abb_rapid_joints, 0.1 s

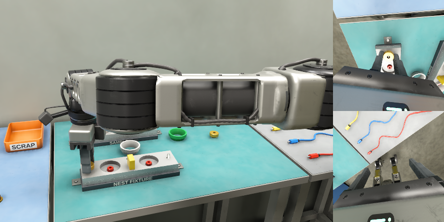R joints 118 34 -92 104 -64 98 -109, 388 -110 279, 0 0 -100, 0 -100 0, 110. L joints 82 111 -97 85 95 -76 -112, 202 652 51, 0 0 -100, 100 8 0, 28. Torso joints 426. Base. Camera -422 438 491, 91 4 -41, 6 -100 4
T_ROB_R: MoveAbsJ [118.2,34.1,-92.2,103.5,-64.0,97.7,-109.2], vmax, fine, tool0;
T_ROB_R: g_MoveTo 110.0;
T_ROB_L: MoveAbsJ [81.7,111.0,-97.0,84.6,94.6,-75.7,-112.4], vmax, fine, tool0;
T_ROB_L: g_MoveTo 28.3;
Set_torso [425.7];
Set_base [0.0,0.0,0.0];

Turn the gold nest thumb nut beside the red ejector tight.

T_ROB_R: MoveAbsJ [118.2,34.1,-92.2,103.6,-64.0,97.6,-109.2], vmax, fine, tool0;
T_ROB_L: MoveAbsJ [81.5,111.2,-96.9,84.7,94.7,-75.5,-121.5], vmax, fine, tool0;
T_ROB_L: g_MoveTo 17.1;
Set_base [-0.1,0.0,0.0];
